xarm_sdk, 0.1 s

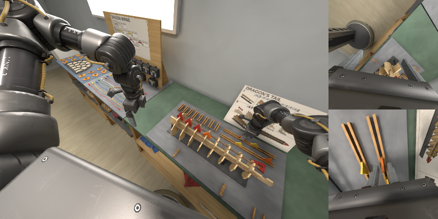R 656 -352 52, 0 0 -100, 94 -34 0, 24. L 401 260 323, 0 0 -100, 99 16 0, 110. Base. Camera 125 27 728, 63 23 -74, 34 -94 0
right.set_servo_cartesian([655.6, -352.2, 52.2, -179.9, -0.1, 69.9])
right.set_gripper_position(185)
left.set_servo_cartesian([400.6, 260.2, 322.8, -179.9, 0.1, 99.2])
left.set_gripper_position(850)
base.move(0.0, 0.0, 0.0)

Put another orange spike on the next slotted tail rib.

right.set_servo_cartesian([656.0, -352.3, 52.0, -179.9, -0.1, 69.9])
right.set_gripper_position(0)
left.set_servo_cartesian([400.7, 260.2, 322.7, -179.9, 0.1, 99.2])
